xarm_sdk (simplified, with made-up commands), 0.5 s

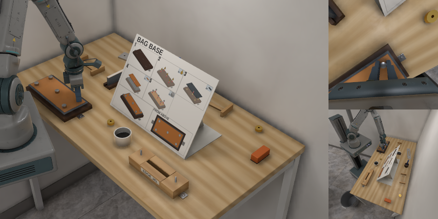R 350 264 51, 0 0 -100, -21 -98 0, 17. Base. Camera 1 -1284 1202, 33 72 -62, 91 -42 0
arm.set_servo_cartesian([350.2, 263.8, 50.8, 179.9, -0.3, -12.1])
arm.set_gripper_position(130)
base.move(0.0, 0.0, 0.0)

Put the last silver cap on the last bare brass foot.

arm.set_servo_cartesian([350.1, 264.1, 49.8, 179.4, -0.2, -12.1])
arm.set_gripper_position(246)
